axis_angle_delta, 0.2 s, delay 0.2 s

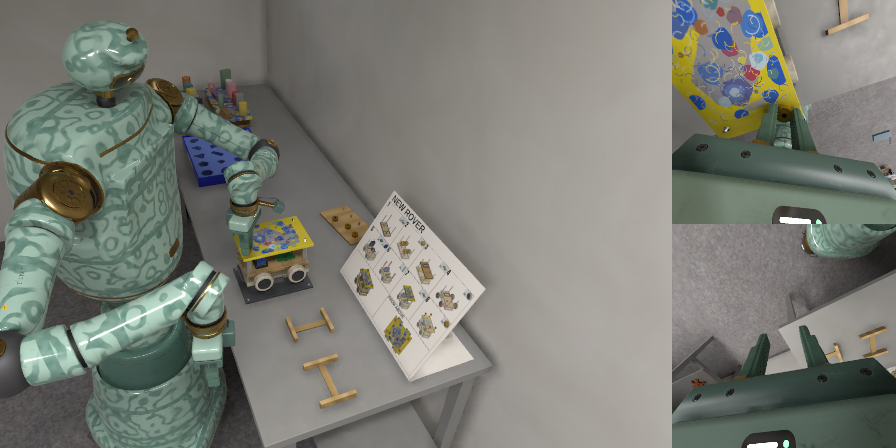R 372 -368 223, 1 0 -100, -26 97 0, 42. L 328 43 178, 0 0 -100, -7 -100 0, 19. Base. Camera 619 -930 1008, -5 80 -59, 99 11 6

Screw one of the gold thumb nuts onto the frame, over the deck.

right position: 0.0 0.0 0.0
left position: 0.1 -0.1 -0.1; rotation: 0.01 -0.01 -1.00 49.3; gripper: 0.9
base: 0.0 0.0 0.0
